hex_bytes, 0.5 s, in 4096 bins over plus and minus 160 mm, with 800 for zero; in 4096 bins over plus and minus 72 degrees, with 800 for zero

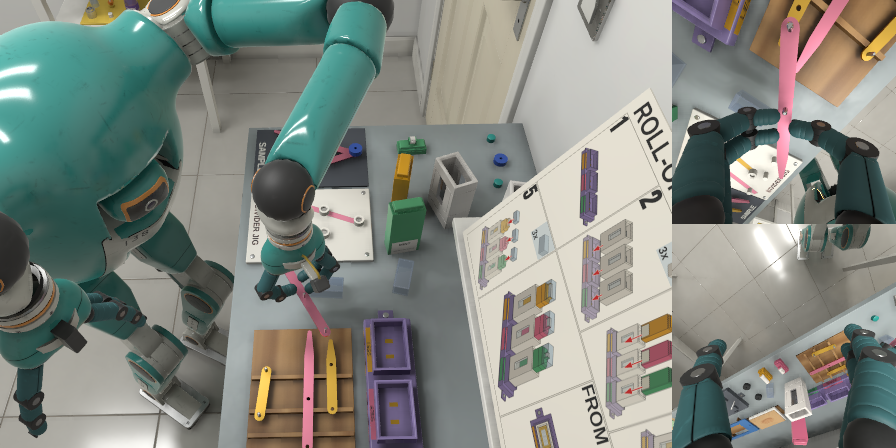R -283 613 244, 0 100 0, 49 0 87, 126, tips 0 -75 146, 12 74 147, -12 74 147. L -59 759 422, 2 100 -1, -87 2 -50, 8, tips 0 13 129, 12 -12 131, -12 -12 131. Base. Camera 823, 0 81 58, 100 1 0

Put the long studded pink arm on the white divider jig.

80080080080080080000080080080080080080080080080034A49380E7F67F35A2FFF800800800800800800800800800800800800
